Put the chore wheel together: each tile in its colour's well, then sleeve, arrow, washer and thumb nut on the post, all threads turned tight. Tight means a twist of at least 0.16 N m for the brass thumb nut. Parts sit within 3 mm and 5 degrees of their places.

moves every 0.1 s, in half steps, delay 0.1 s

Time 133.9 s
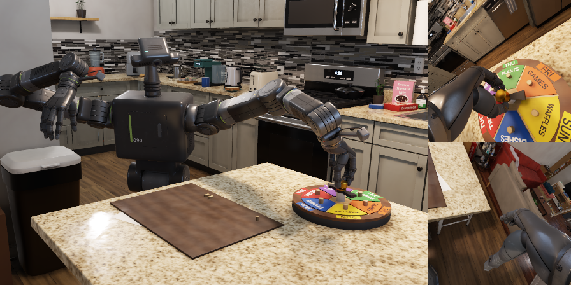C514 R386577583500600500479500402096t515488623i521606624m504606625r487607622l472604602e321553638 L595604545501600500431501427029t515478624i524435626m507433626r491459566l479461559e554550602

Lt501482496i499507497m499509496l501500497
L497496504500506500500i499508498r500500497
L498494505500538500500i499509498m500510497r500500497l501499498
L500494504501576502500l501500498
L500494504499604503500r500500497l500500498
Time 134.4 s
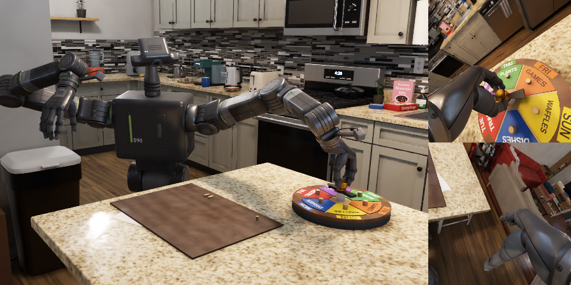C514 R386577583500600501479501402096t515488623i521606624m504606625r487607622l472604602e321553638 L595604545501600501421501438024t516473624i524436625m506434625r490459562l479460556e555549604

L500494504498614501500l500500498
L498496505498616501500i498507498r500499497l500500498
L497496504500612500500e575624593
L497496502500606500500t497483495m500507497r500499498l500499498
L497496502500604500500e529712532
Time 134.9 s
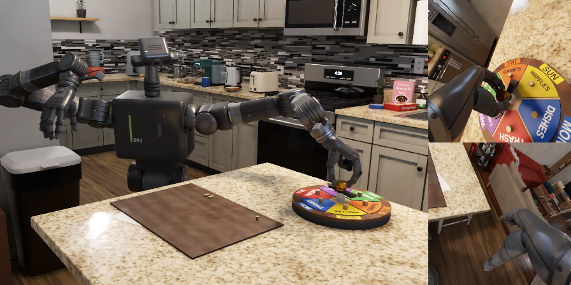C514 R386577583500600500479500402096t515488623i521606624m504606625r487607622l472604602e321553638 L595604545499600501404499527024t518474624i524436625m506435625r490459558l479460553e573559629

L497496502499604498500t496484495r500499498e501674506
L500496504499610498500
L500496504499616498500r499499499l500499499
L500496504500620500500
L500496504501624502500t498486496i499507498
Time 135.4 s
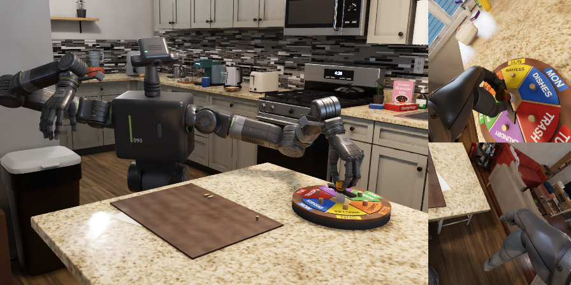C514 R386577583500600500479500402096t515488623i521606624m504606625r487607622l472604602e321553638 L595604545500600501463499593024t516474624i524436625m507434625r490458556l478459551e575595633

L500494504498588501500t499494499i500503499m500504499
L502494503498540501500t500501500i500499500m500500501r501500500l500501500
L499496503500498500500t500501500m500499500
L499496503500476500500t499502500i499499500m500499500
L499498503500444500500t499502500i499499500m500498499
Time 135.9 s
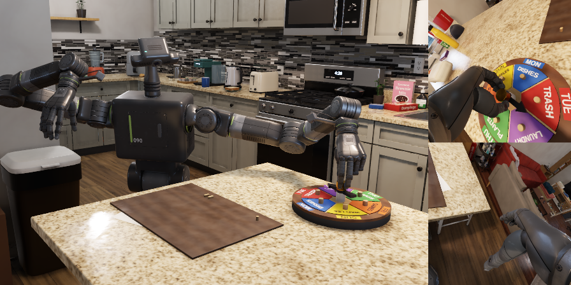C514 R386577583500600500479500402096t515488623i521606624m504606625r487607622l472604602e321553638 L595604545500600500507500600028t517476624i524433626m507432626r490458556l478459551e576591632

L499498503500410500500t500504500i500497500m500497499
L498498501500386500500t500503500i500494499m500495499r500502504l501502502
L497496502499378498500t499502500r499501504l501501505
L497494499499384498500i500497500m500498500r499500505
L498496501499394498500r500501505l500500503
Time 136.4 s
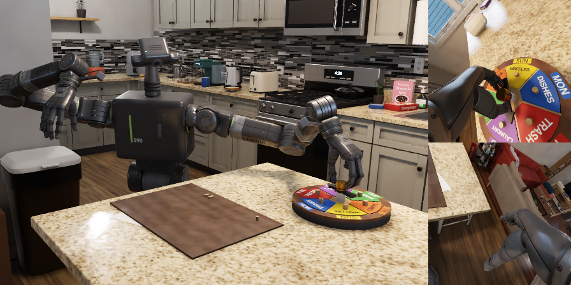C514 R386577583500600500479500402096t515488623i521606624m504606625r487607622l472604602e321553638 L595604545500600501440499580037t516479624i524427625m507427625r490459559l478461553e575593633

L501496502500400500500i500501500r500501505l500500502e492312491
L503496505500398500500i500501500r500501503l500500502e461294460
L498496501498394501500t500499500i500501500m499501500r500500502l501500503e432326424
L496494497497388499500t500496500i500504500m499505500
L496494497497382499500i500504500
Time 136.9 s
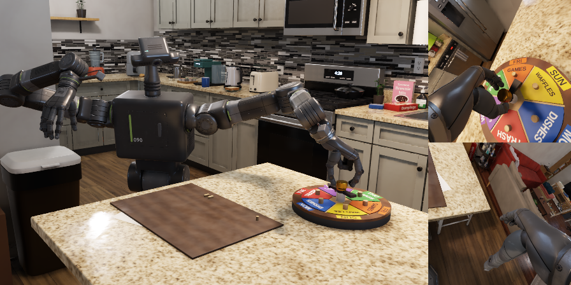C514 R386577584500600500479500402096t515488623i521606624m504606625r487607622l472604602e321552638 L596604546500600501400500494036t515479624i524428625m506427625r490460566l479461559e570554626

L496496497499392498500t500501500i500504500m500505500
L497498499499408498500i500504500m500505500
L497498502500442500500i500504500m500505500
Li500504500m501500500
L497496504500528500500t500498500i500501500m500502499
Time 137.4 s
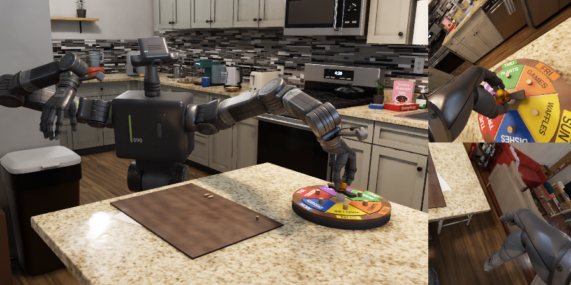C514 R386577583500600501479500402096t515488623i521606624m504606625r487607622l472604602e321552638 L595604545501600500429501429031t515479624i524433625m506433626r490460566l479461559e554550602

L499496503500572500500t501493499i499502499m500504498r500500499l500500499
L500496504500602500500t501487498i499505499m500507498r500500497l500500497
L500496504500612500500t501484496i499507498m500508497e572510611
L499498503500612500500r500500497l501500497e574548607
L497498502500604500500t500483496i499508498m499508498r500500497e573600592
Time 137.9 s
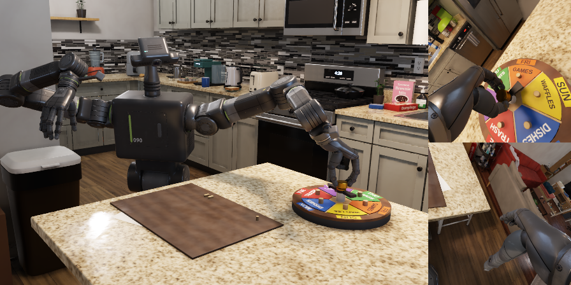C514 R386577583500600500479500402096t515488623i521606624m504606625r487607622l472604602e321553638 L595604545500600500401500488025t516475624i524435625m506436625r490460563l479461556e565548619

L497496502500596500500r500500497l501499498e563664568
L496496500500594500500t499485496m500508497r500500497l500500498e538704534
L498496501500598500500t498486496i499509497r500500497l500500498
L499496503500604500500e491638500
L497496504500612500500r500499498l500499498
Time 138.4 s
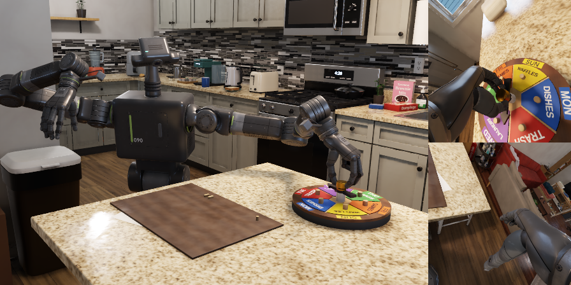C514 R386577583500600500479500402096t515488623i521606624m504606625r487607622l472604602e321553638 L595604545500600500425500567024t516474624i524436625m506436625r490460559l479460553e576585633

L497496504502618499500
L497496504500624500500
L499496503500606500500t500491498i499505499m500506498
Lt500498500i500501500m500501500l500500501
L500494504500512500500t500501500i500499500m500499500
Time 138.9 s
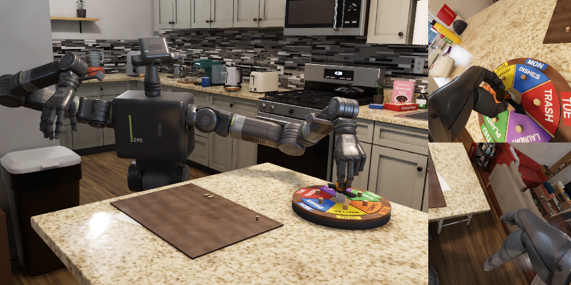C514 R386577583500600500479500402096t515488623i521606624m504606625r487607622l472604602e321553638 L595604545500600501503499600024t515475624i524436625m506435625r491459557l479459551e575593632

L498494505500484500500t500501500i500499500m500498500
L497494504500460500500t500502500i500498500m500498500
L497496504500424500500t500502500i500498500m500498500
L497496504500394500500t500503500i500497500m500497500
L497498502499380498500t500501500i500497499m500497499
